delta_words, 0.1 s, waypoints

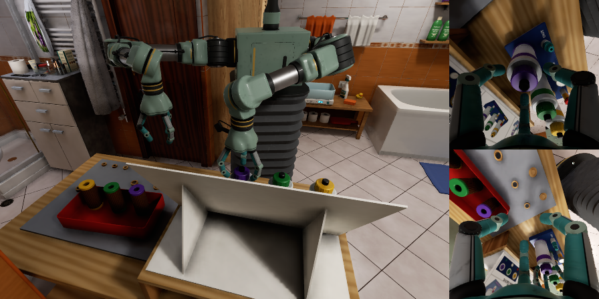R -214 378 657, 0 100 0, 96 0 27, 62, tips 0 -39 147, 34 19 147, -33 19 147. L 41 435 543, 0 100 0, 24 0 97, 72, tips 0 44 146, 35 -24 146, -40 -22 146. Base. Camera 626, -1 55 83, 100 2 0

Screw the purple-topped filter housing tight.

R right 0 tipaway 0 close 1t500500500i499500500m500499500 L right 5 up 43 away 3 tipaway 0 open 8t500503500i505499500m498498501 B500500500
